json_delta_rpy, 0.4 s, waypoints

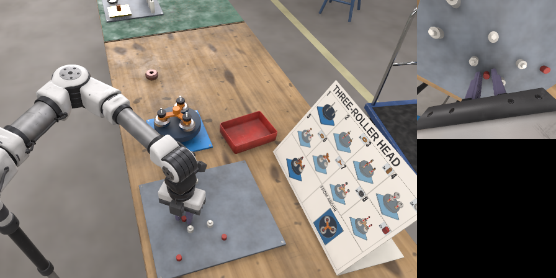R 652 113 14, 0 0 -100, 93 -35 0, 22. Base. Camera 706 -386 842, 2 69 -72, 100 -2 1

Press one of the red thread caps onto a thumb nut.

{"arm": {"position": {"x": 0.1, "y": -0.1, "z": 7.0}, "grip": 0.00}, "base": {"forward": 0.0, "left": -0.1, "turn_left": 0.0}}
